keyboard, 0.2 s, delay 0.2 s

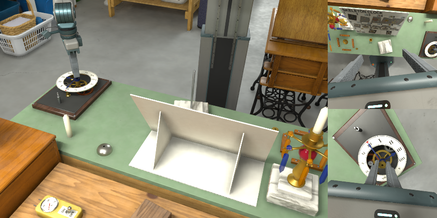R -364 691 1144, 0 100 0, -40 0 92, 23. L 116 253 861, 0 100 0, -99 0 17, 128. Base. Camera 788, 1 61 79, 100 -1 0

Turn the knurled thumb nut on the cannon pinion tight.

R> e24 x6
